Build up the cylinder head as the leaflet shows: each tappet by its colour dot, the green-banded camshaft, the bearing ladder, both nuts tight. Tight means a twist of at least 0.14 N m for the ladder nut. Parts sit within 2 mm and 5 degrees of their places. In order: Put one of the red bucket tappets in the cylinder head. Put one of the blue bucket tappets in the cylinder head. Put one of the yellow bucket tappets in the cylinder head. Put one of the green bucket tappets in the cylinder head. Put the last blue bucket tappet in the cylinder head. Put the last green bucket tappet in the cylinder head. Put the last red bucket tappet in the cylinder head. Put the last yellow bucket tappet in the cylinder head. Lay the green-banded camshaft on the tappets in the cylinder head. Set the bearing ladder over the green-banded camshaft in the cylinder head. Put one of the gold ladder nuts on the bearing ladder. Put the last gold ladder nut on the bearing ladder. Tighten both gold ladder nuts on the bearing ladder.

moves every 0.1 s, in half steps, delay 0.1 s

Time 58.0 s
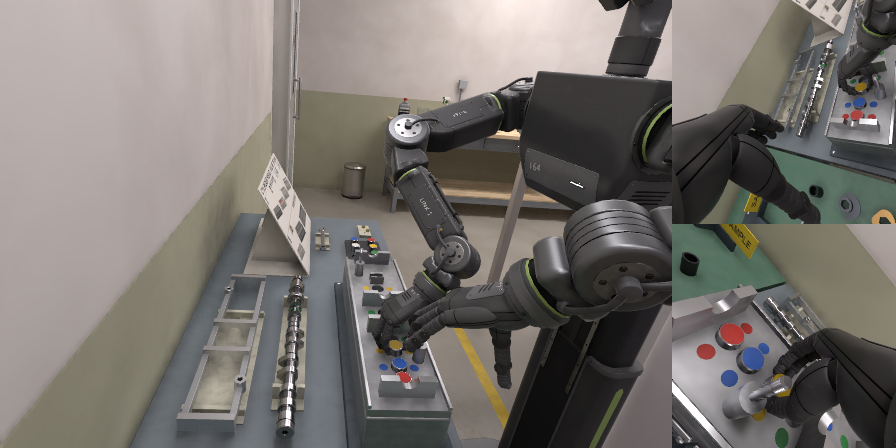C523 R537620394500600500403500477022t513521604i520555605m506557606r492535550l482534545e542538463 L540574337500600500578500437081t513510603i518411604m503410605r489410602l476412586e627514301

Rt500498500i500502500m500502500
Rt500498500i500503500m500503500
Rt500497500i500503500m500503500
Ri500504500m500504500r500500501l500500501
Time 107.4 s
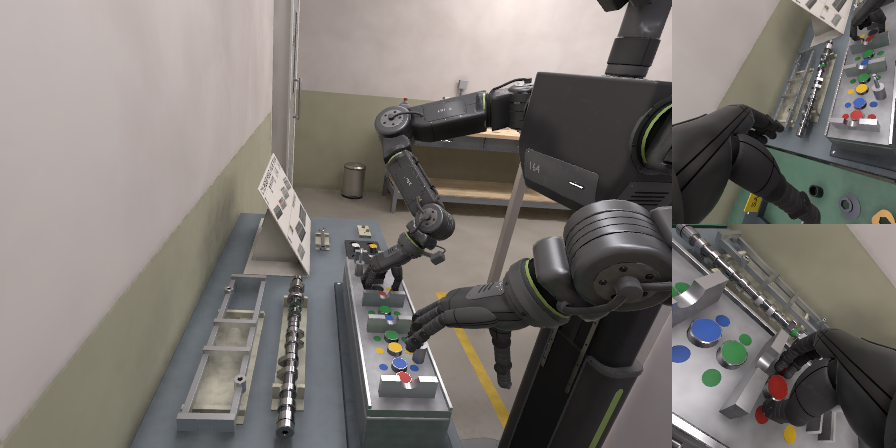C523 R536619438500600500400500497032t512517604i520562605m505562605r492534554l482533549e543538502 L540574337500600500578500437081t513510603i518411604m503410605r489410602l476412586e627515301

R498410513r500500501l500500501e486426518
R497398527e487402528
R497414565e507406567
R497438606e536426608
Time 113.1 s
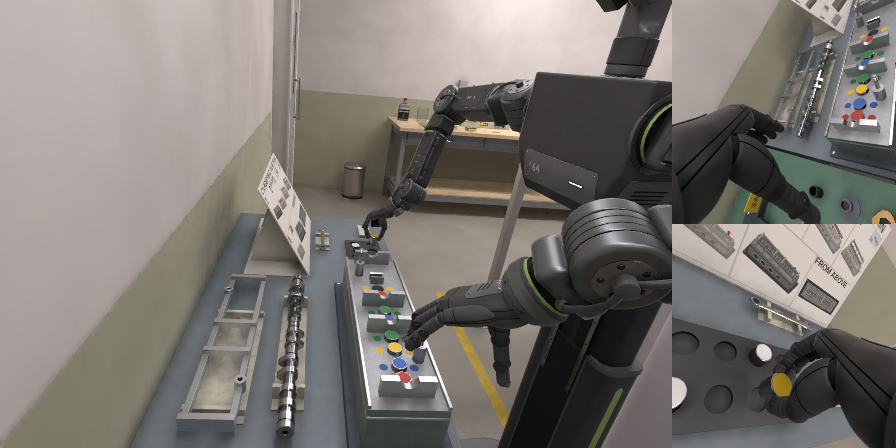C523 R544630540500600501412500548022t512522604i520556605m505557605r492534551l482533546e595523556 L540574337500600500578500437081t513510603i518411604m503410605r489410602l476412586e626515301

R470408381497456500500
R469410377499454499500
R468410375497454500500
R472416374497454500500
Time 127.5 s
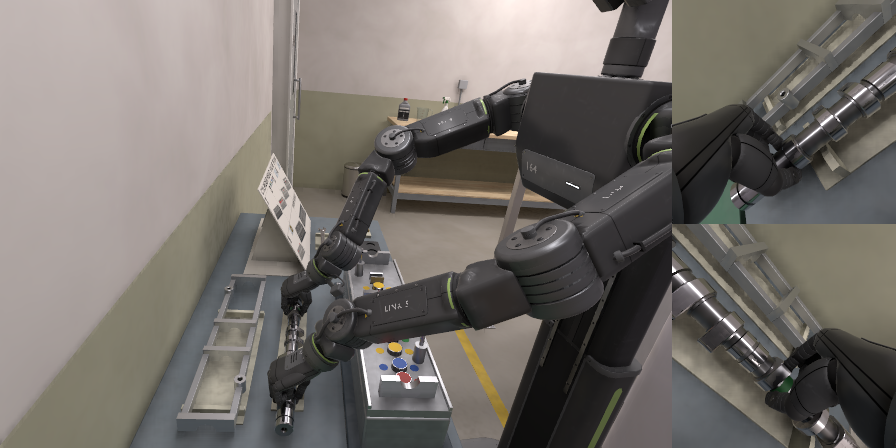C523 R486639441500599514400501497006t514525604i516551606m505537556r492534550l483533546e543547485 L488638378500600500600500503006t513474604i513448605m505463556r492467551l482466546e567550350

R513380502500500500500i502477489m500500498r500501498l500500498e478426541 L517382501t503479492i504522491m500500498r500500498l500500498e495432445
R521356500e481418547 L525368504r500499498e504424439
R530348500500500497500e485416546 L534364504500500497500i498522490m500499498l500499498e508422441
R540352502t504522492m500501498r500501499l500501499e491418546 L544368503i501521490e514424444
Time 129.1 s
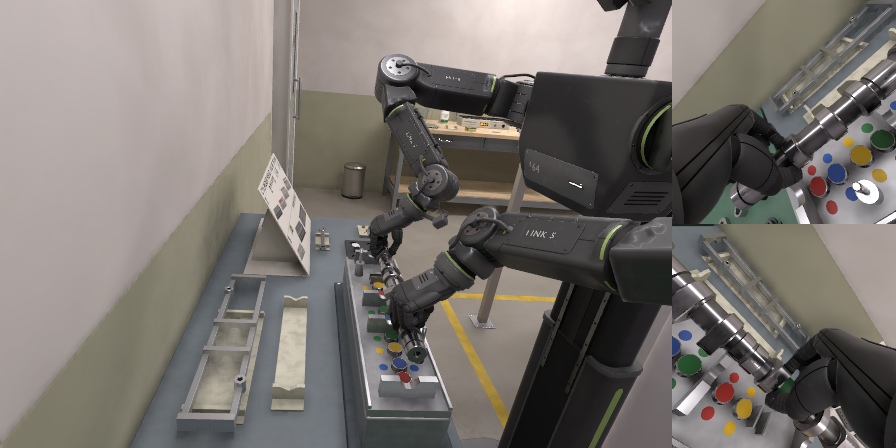C523 R534600442502599514400502497007t513525604i513550605m505538552r492535548l482534543e538508495 L537600379502600500600498503006t514474604i515449605m505462553r491464547l482465543e587527315

R506532503e498522486 L506536503
Re499514493
hold
hold
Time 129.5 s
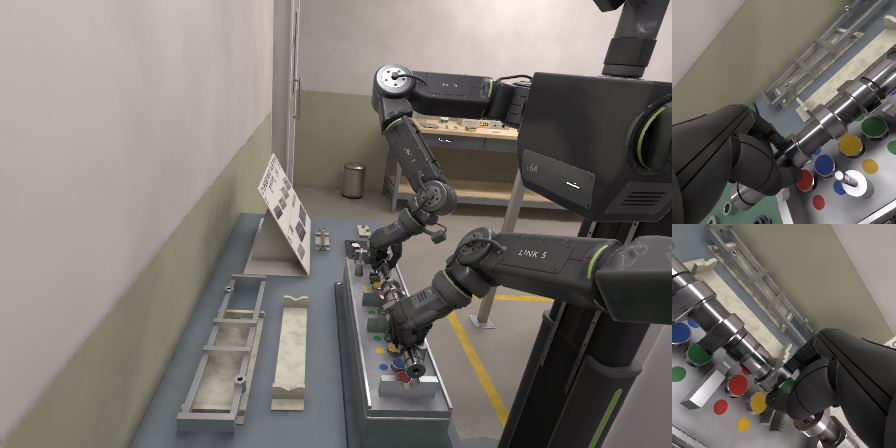C523 R535607443503599514400503497007t513525604i513551605m505538552r491536547l481535542e537514491 L537607379503600500600497503006t514474604i515449605m505462553r491464547l482465543e587531316

hold
hold
R501508501 L503512500
R501526501 L503528500
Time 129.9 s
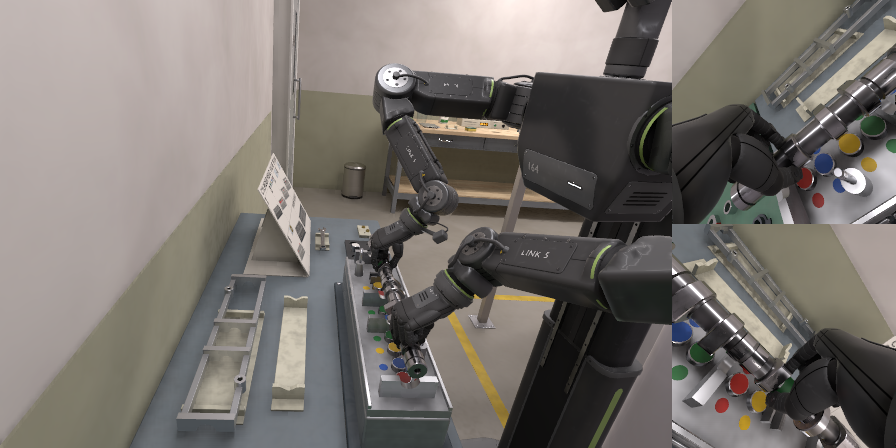C523 R535606443502599514400503497007t513525604i513551605m505538552r491536547l481535542e537514491 L538606379503600500600497503006t514474604i515449605m505462553r491464547l482465543e587531316

R504534502e499534487 L504536502e495516507
R506530500e499522490 L504532502
R506522500e500518492 L506526500
R504518502e500514494 L506520500t504478491i502520491
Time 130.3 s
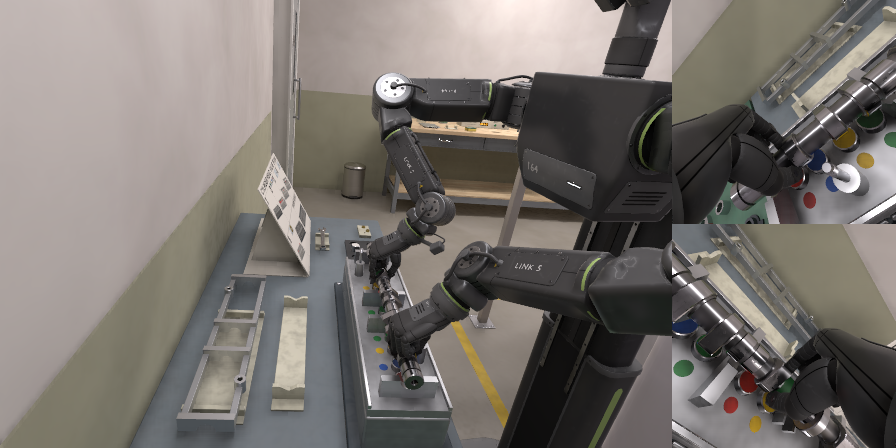C523 R535613443503599514400503497007t513525604i513551605m505538552r491536547l481535542e537519490 L537613379503600500600497503006t514474604i515449605m505462553r491464547l482465543e587534317

Re500504497 L504510502
R504500502 L504502502
hold
hold
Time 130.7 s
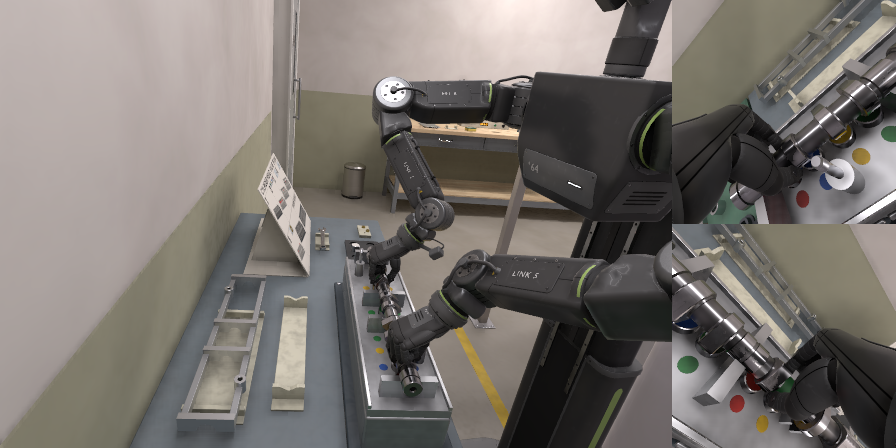C523 R535616443502599514400503497006t513525604i513551605m505538552r491536547l481535542e537521489 L538616379503600500600497503005t514473604i513449605m505462553r491464547l482465543e586536318

hold
R503506503t502512496i502489496 L504498502t502489497i501510497
Rt500499500i500499500 Lt500501500i500501500
Ri500501500 Li500499500
Rt500497500i500503500 Lt500502500i500499500
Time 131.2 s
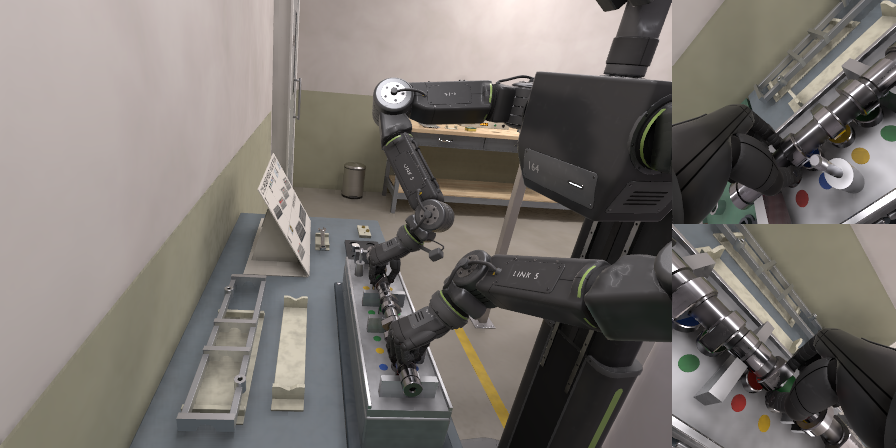C523 R535616443502599514400503497006t513525604i513550605m505538552r491536547l481535542e537521489 L538616379502600500600498503007t514474604i513447605m505462553r491464547l482465543e586536318

Rt500497500i500503500 L503498500t500502500i500499499
Rt500497500i500503500 Lt500503500i500499499
Rt500492500i500509500m500499504r500499503l500499503 Lt500509500i500492499m500501504r500501503l500500502
R504498502i500510500 Li500490500m500500505l500501503
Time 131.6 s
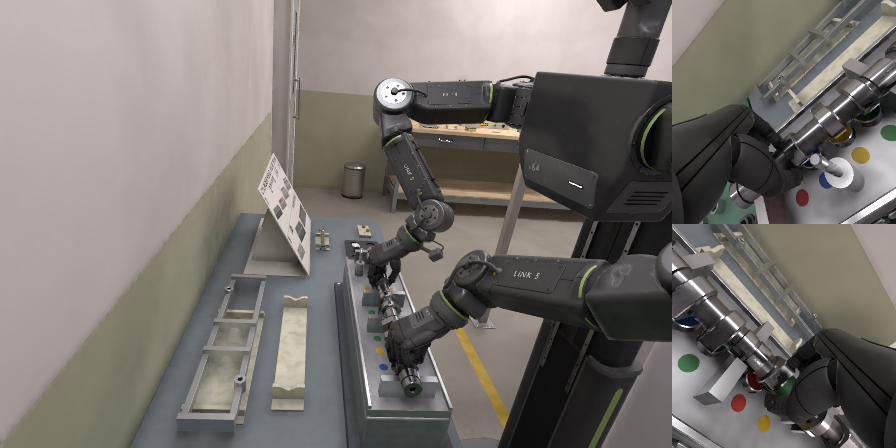C523 R535617443502599514400503498011t513522604i513554605m505538552r491536547l481535542e537521489 L538616379503600500600497503011t514476604i513445605m505462553r491464547l482465543e586536318

Rm500498506r500498506l501498505 Lt499507501m500500506r500502506l500502505
Rm500499506l501499503 Li500497501m500500505r500501503
Rm500500505r501499504 Lm500500502l500500503
Rm500501504r501498506l500500501 Lm500500503r500500502l501500501
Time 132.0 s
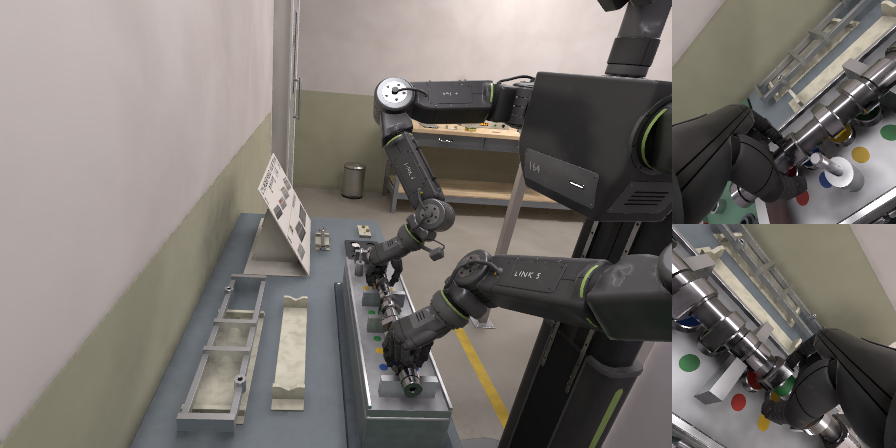C523 R536616443502599514400503498021t513516604i513563605m505536560r491534551l482533547e537521489 L538616379502600500600498503023t513485605i513436605m505463559r491466552l481467548e586536318

R500486503r501498507l500500501 L501486501i500501500m500500503l501500501
R501458501r500499507l500500501 L501462501m500500504l501500501
R493426504r500501506l501500502e500442521 L494436503m500500504r500500502l500500501e505484493
R480404505r499502500e504420531 L484422504m500500501l500500501e496456490
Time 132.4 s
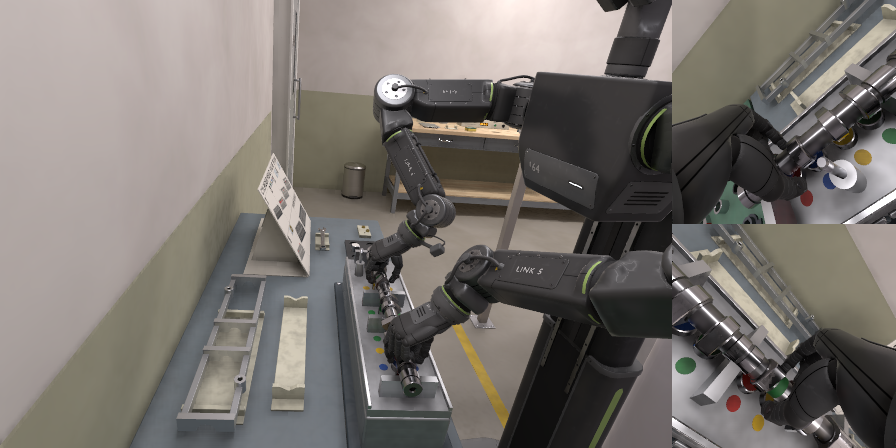C523 R535612443502599514400503498022t513515604i513563605m505537562r492532557l482533548e537520490 L538612379503600500600497503023t513485605i513437605m505463562r491466554l482467549e587535317

R448408512497500503500r500501498e509416543 L469420504
R409432518495498507500l500500501e513436550 L447426507
R373458527494498508500r500500498e516468559 L423444511
R353474529492498510500e517508572 L399460514
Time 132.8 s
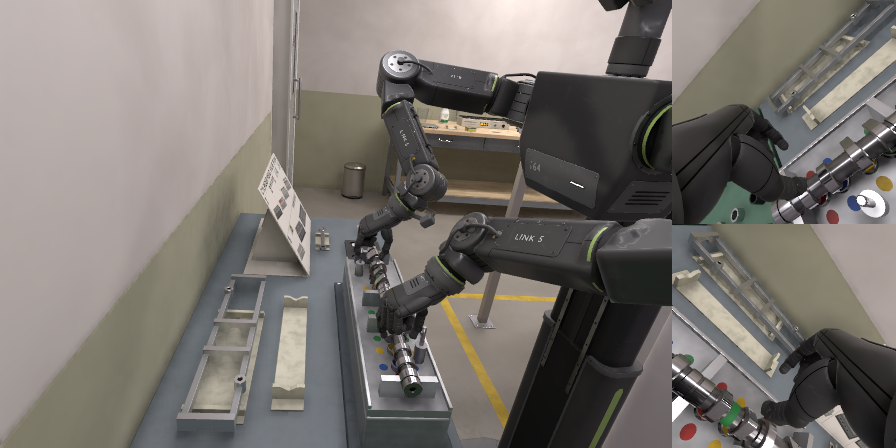C523 R525598445500599512400501497022t513515604i513563605m505537562r492534556l482533550e538507496 L532600380502600500600498503023t513485605i513437605m505463563r491466555l482467550e585527316

R346480530491498511500e518540576 L382472513500498503500
R346482533492500512500e518564570 L375476514
R348482535492500512500e513554547 L375478514
R350482537492500512500e505536520 L376480516
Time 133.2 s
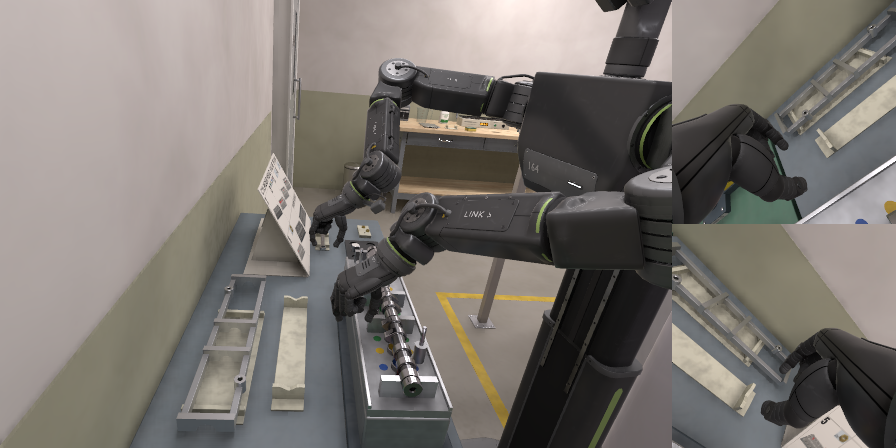C523 R498595449495600508400496496022t513515604i513563605m505537562r492534556l482533550e541510508 L511595382502600500600498504023t513485605i513437605m505463563r491466555l482467550e576524323

R350480534492500512500e496518493 L376480513
R349482530492498512500e489514473 L376482513
R347482528492498512500 L379482510500500506500
R350482528492498512500 L386482512
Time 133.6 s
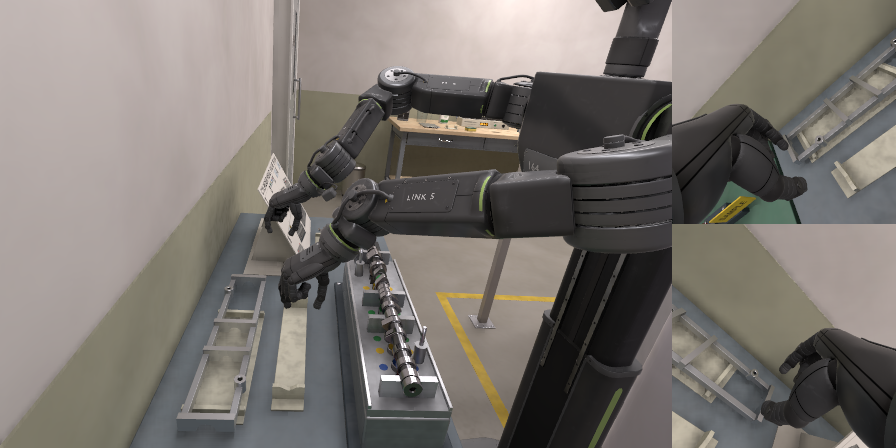C523 R472592455490599504401490496022t513515604i513563605m505537562r492534556l482533550e541515509 L490592385502600500600498504023t513485605i513437605m505463563r491466555l482467550e567522335

R367482526492500512500 L402484511
R394484521494500511500e486532437 L420488508
R431490514e488526446 L446490506500498503500
R467492506e493518466
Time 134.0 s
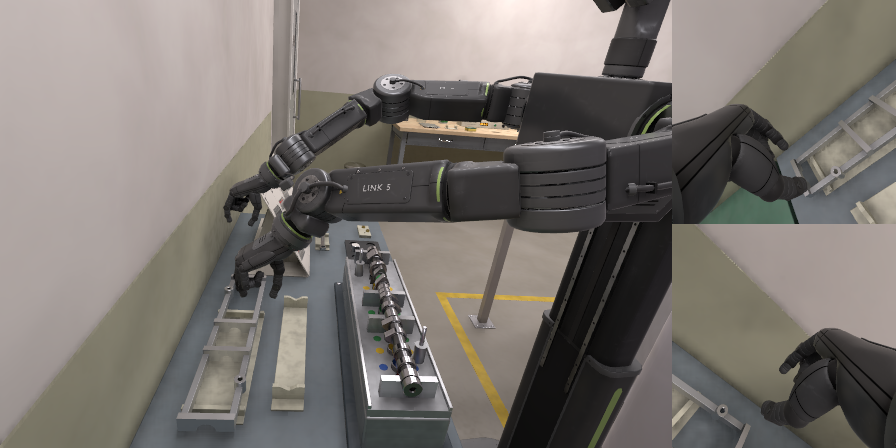C523 R450590460485599500401485496022t513515604i513563605m505537562r492534556l482533550e539519500 L473590387501600500600499503023t513485605i513437605m505463563r491466555l482467550e560524348

R490496501e498510480
R501498499500500503500
hold
R504500499
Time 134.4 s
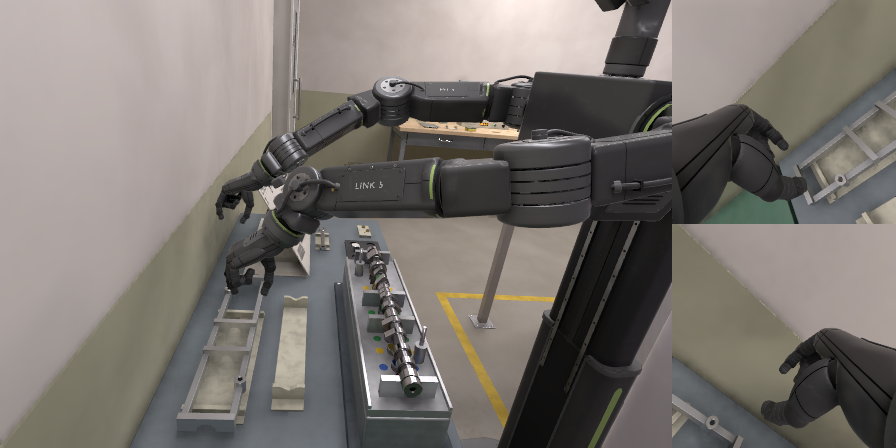C523 R447589460483599500401483496022t513515604i513563605m505537562r492534556l482533550e538520497 L470589387500600500600500504023t513485605i513437605m505463563r491466555l482467550e558525352

R504500499 L503500500
R504506499e499512493 L503506500e498510507
R504516499e499522493 L503518500e498520507
R504532499e499538493 L504532499e498536507
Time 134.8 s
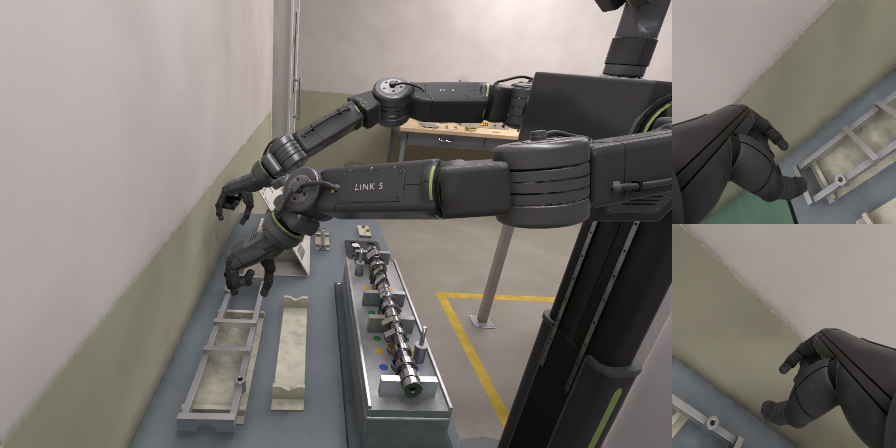C523 R447590460483599500402483496022t513515604i513563605m505537562r492534556l482533550e538521497 L470590387500600500600500504023t513485605i513437605m505463563r491466555l482467550e558525352

R504546499e499552493 L504546499e498550507
R504560499e500564492 L504560499e500562508
R506562500e500564492 L504562499e498564510
R506552500e499556493 L503552500e498554507
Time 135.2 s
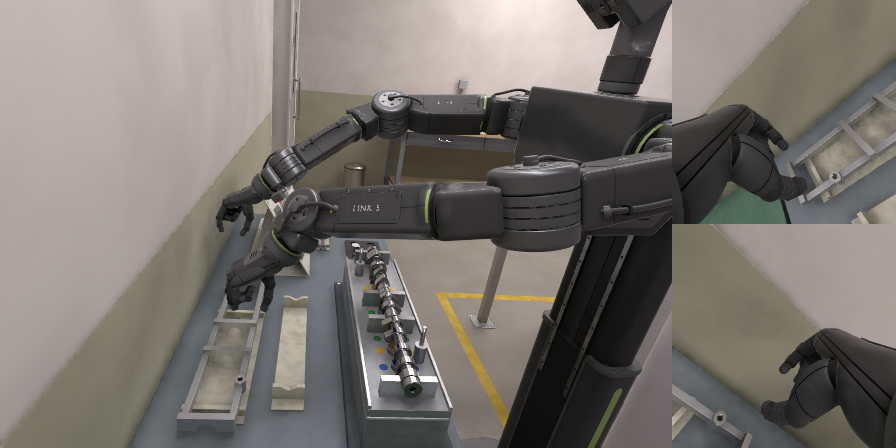C523 R447599460483599500402483496022t513515604i513563605m505537562r492534556l482533550e538528496 L470599387500600500600500504023t513485605i513437605m505463563r491466555l482467550e558532353

R506548500e499554493 L503550500e498554507
R504550499e499558493 L504552499e498558507
R504550499e499558493 L504550499e500558506
R504550499e499558493 L504550499e500556506
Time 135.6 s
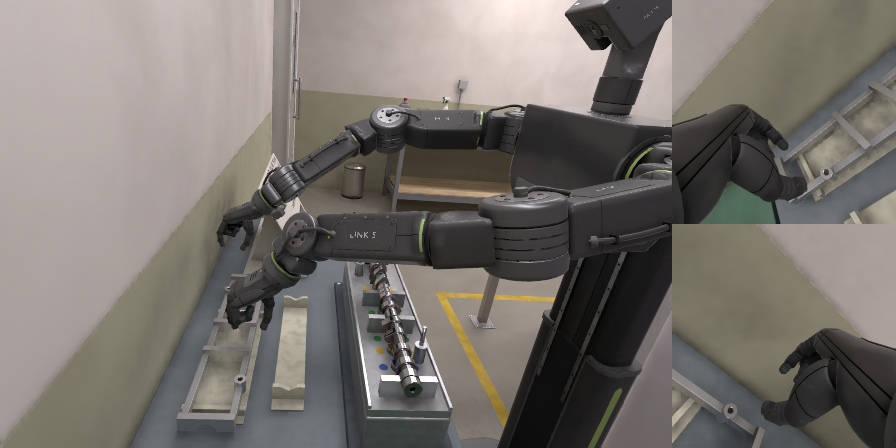C523 R447608460483599500402483496022t513515604i513563605m505537562r492534556l482533550e538537496 L470608387500600500600500504023t513485605i513437605m505463563r491466555l482467550e558541353

R503546500e500552494 L503546500e498552504
R504550502e500556494 L503552500e498556507
R506550500e499558496 L503552500e497556506
R506554500e499562496 L504554499e498560504
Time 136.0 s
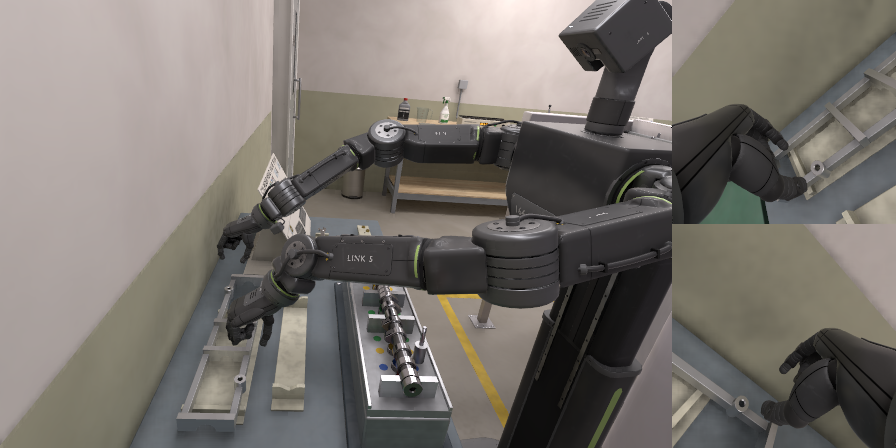C523 R447617460483599499402483496022t513515604i513563605m505537562r492534556l482533550e538546496 L470617387500600500600500504023t513485605i513437605m505463563r491466555l482467550e558550353

R504554499e500562494 L504552499e498560504
R504548499e499556496 L504546499e500556503
R504536499e500546497 L503536500e500546503
hold
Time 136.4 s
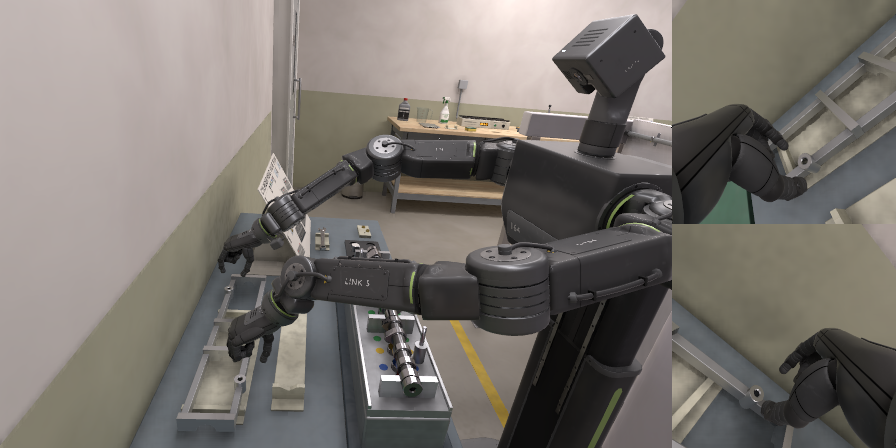C523 R447626460483599500402483496022t513515604i513563605m505537562r492534556l482533550e538555496 L470626387500600500600500504023t513485605i513437605m505463563r491466555l482467550e558560353

hold
L506500500
hold
hold
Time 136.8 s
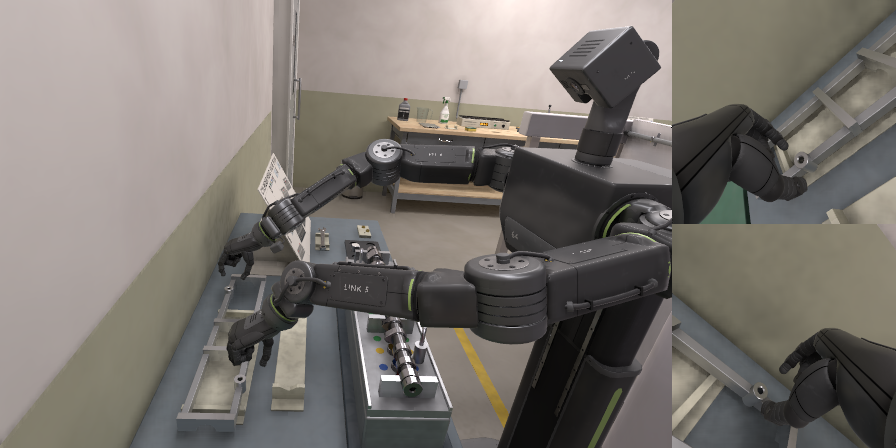C523 R447628460483599500402483496022t513515604i513563605m505537562r492534556l482533550e538558496 L470627387500600500600500504023t513485605i513437605m505463563r491466555l482467550e558563352

hold
hold
R496516498 L493514498
R490532498499502501500 L483530496500502500500
R487544498 L478542496
